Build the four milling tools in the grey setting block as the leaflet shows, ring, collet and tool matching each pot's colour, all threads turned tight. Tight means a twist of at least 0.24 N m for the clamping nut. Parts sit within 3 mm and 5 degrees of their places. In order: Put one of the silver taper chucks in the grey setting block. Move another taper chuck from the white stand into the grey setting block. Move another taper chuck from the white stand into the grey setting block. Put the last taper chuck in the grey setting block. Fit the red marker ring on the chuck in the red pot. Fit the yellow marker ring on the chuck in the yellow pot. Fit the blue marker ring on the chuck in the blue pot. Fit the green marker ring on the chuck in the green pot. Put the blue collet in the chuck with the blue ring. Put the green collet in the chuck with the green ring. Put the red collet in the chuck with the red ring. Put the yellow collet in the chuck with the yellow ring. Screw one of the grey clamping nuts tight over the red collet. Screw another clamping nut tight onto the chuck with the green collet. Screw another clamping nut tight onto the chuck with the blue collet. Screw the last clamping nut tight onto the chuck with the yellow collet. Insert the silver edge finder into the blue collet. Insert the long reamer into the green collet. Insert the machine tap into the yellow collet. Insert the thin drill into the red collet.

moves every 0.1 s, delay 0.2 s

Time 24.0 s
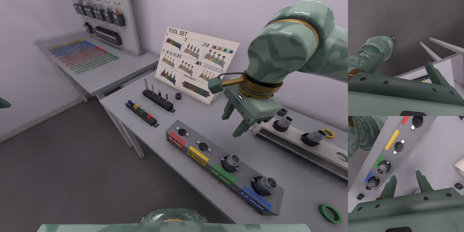C550 R541571300500600500476500597052e612532287 L399552284499600500480500598110e362533234 E500550

R553497512500504499500
R555498513501504499500
R554499512500504499500
R554500512500504499500
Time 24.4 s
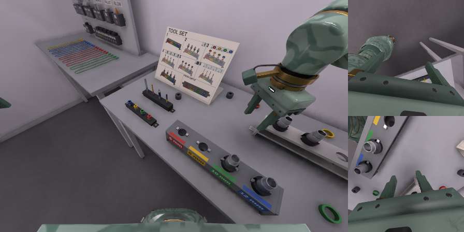C550 R562570305499600500482500598052e625532272 L399552284499600500480500598110e362533234 E500550

R554501513500503499500
R550503512500503499500
R544505510500503499500
R532508507501502499500
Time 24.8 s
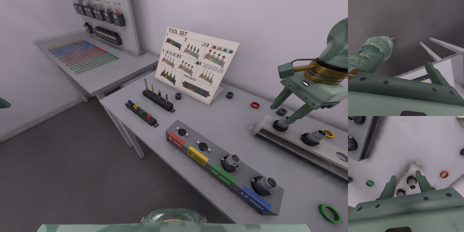C550 R585570311499600500487499599052e632533259 L399552284499600500480500598110e362533234 E500550

R521510505501502499500
R509506502
R503502501
hold
